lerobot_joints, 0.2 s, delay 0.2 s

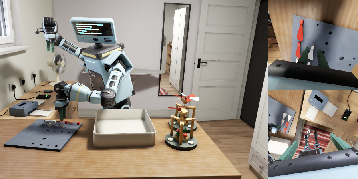R joints 139 28 -78 89 -60 115 -109, 412 -132 490, 0 0 -100, 0 -100 0, 110. L joints 66 45 -50 104 64 -103 3, 468 276 88, -1 0 -100, 67 74 0, 29. Torso joints 473. Base. Camera 870 1632 666, -56 -78 -27, -82 58 3
{"right_j1.pos": 138.6, "right_j2.pos": 27.9, "right_j3.pos": -78.2, "right_j4.pos": 89.4, "right_j5.pos": -60.2, "right_j6.pos": 114.5, "right_j7.pos": -109.0, "right_grip.pos": 100, "left_j1.pos": 65.8, "left_j2.pos": 45.4, "left_j3.pos": -50.4, "left_j4.pos": 103.8, "left_j5.pos": 64.3, "left_j6.pos": -102.9, "left_j7.pos": 3.1, "left_grip.pos": 26, "t1.pos": 473.1, "forward.pos": 0.0, "left.pos": 0.0, "turn_left.pos": 0.0}

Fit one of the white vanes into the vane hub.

{"right_j1.pos": 138.5, "right_j2.pos": 27.9, "right_j3.pos": -78.2, "right_j4.pos": 89.4, "right_j5.pos": -60.2, "right_j6.pos": 114.5, "right_j7.pos": -109.0, "right_grip.pos": 100, "left_j1.pos": 65.9, "left_j2.pos": 43.4, "left_j3.pos": -51.4, "left_j4.pos": 101.4, "left_j5.pos": 62.6, "left_j6.pos": -101.6, "left_j7.pos": 2.5, "left_grip.pos": 26, "t1.pos": 473.2, "forward.pos": -0.1, "left.pos": 0.1, "turn_left.pos": 0.0}
